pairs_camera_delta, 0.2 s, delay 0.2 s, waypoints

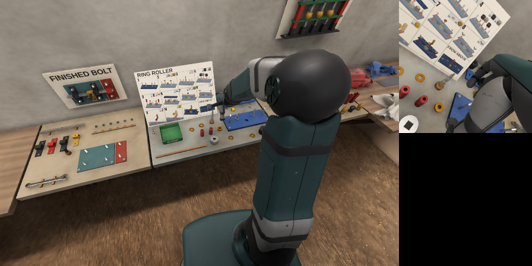R 96 -93 822, 1 63 78, -10 -77 63, 38, tips 16 10 118, 15 81 115, 6 44 74. Base. Head -7 51. Camera 771, 0 -63 -78

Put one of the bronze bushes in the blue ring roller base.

position x=+10 y=+9 z=+44 rotation rx=+0.2 ry=-0.7 rz=-1.0 grip=-17 thumb thumb_x=+1 thumb_y=+16 thumb_z=-13 index index_x=+2 index_y=-13 index_z=-10 middle middle_x=+0 middle_y=+0 middle_z=+0
